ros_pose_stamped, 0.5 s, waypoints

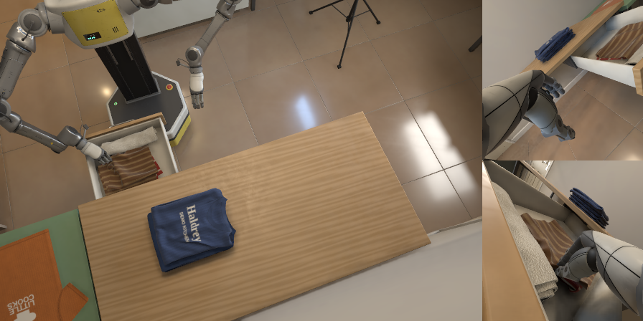R 512 -226 691, 22 18 -96, 75 60 28, 0, tips 17 44 135, 21 58 137, 7 47 74, -11 44 65. L 404 314 832, 17 -4 -98, -95 26 -17, 79, tips 11 -3 134, 25 -99 135, 7 -99 135, -11 -99 131. Base. Camera 1333 218 2459, -31 11 -94, 34 94 0
right_pose: {position: {x: 0.5116, y: -0.2257, z: 0.6915}, orientation: {x: 0.429, y: 0.892, z: 0.129, w: 0.063}}
right_gripper: {position: 0.0000}
right_thumb: {thumb_x: 0.0173, thumb_y: 0.0439, thumb_z: 0.1353}
right_index: {index_x: 0.0208, index_y: 0.0580, index_z: 0.1366}
right_middle: {middle_x: 0.0071, middle_y: 0.0474, middle_z: 0.0736}
right_ring: {ring_x: -0.0107, ring_y: 0.0435, ring_z: 0.0650}
left_pose: {position: {x: 0.4038, y: 0.3138, z: 0.8316}, orientation: {x: -0.604, y: 0.792, z: -0.068, w: 0.054}}
left_gripper: {position: 0.0794}
left_thumb: {thumb_x: 0.0108, thumb_y: -0.0031, thumb_z: 0.1342}
left_index: {index_x: 0.0250, index_y: -0.0986, index_z: 0.1353}
left_middle: {middle_x: 0.0068, middle_y: -0.0988, middle_z: 0.1352}
left_ring: {ring_x: -0.0112, ring_y: -0.0992, ring_z: 0.1312}
base: {forward: 0.0000, left: 0.0000, turn_left: 0.000}

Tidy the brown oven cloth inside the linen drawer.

right_pose: {position: {x: 0.5098, y: -0.2367, z: 0.6977}, orientation: {x: 0.482, y: 0.872, z: 0.077, w: 0.042}}
right_thumb: {thumb_x: 0.0192, thumb_y: 0.0614, thumb_z: 0.1287}
right_index: {index_x: 0.0213, index_y: 0.0386, index_z: 0.1287}
right_middle: {middle_x: 0.0071, middle_y: 0.0474, middle_z: 0.0687}
right_ring: {ring_x: -0.0107, ring_y: 0.0455, ring_z: 0.0605}
left_pose: {position: {x: 0.4038, y: 0.3137, z: 0.8317}, orientation: {x: -0.604, y: 0.792, z: -0.068, w: 0.054}}
left_index: {index_x: 0.0250, index_y: -0.0987, index_z: 0.1353}
left_middle: {middle_x: 0.0068, middle_y: -0.0989, middle_z: 0.1352}
left_ring: {ring_x: -0.0111, ring_y: -0.0989, ring_z: 0.1312}
